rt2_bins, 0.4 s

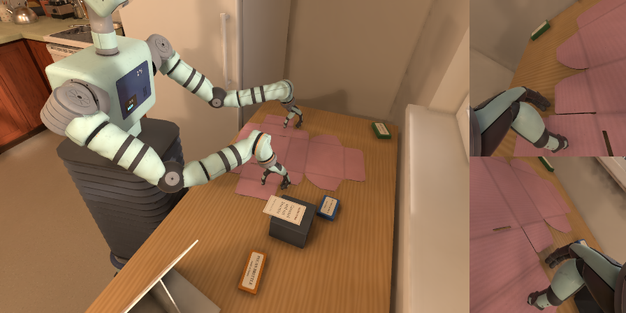R 579 -12 802, -18 -5 -98, 96 21 -19, 58, tips 12 4 104, 17 74 106, 3 74 105. L 614 396 801, -16 -11 -98, -80 -56 19, 58, tips 12 -4 105, 18 -74 106, 4 -75 105. Base. Camera 621 -710 1497, -20 75 -63, 97 24 -2

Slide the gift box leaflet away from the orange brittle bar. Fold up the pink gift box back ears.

0 118 126 125 128 128 128 72 128 128 128 128 128 128 128 128 128 119 121 124 128 128 128 71 128 128 128 128 128 128 128 128 128 128 128 128
